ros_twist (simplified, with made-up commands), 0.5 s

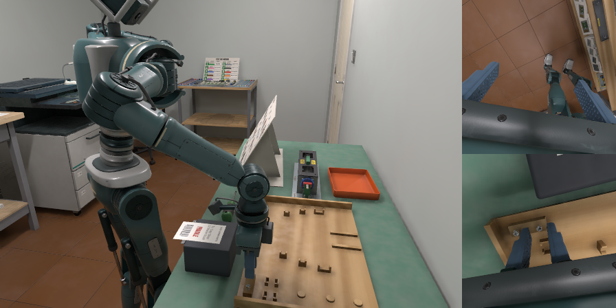R 45 -618 48, 0 0 -100, 77 64 0, 24. L 367 328 270, 0 0 -100, 0 -100 0, 110. Base. Camera -343 -1042 532, 58 73 -35, 78 -62 -1

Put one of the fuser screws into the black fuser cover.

right_twist: {linear: {x: 0.000, y: 0.001, z: -0.015}, angular: {x: 0.01, y: 0.01, z: 0.00}}
right_gripper: {position: 0.024}
left_twist: {linear: {x: 0.000, y: 0.000, z: 0.000}, angular: {x: 0.00, y: 0.00, z: 0.00}}
left_gripper: {position: 0.110}
cmd_vel: {linear: {x: 0.000, y: 0.000}, angular: {z: 0.000}}
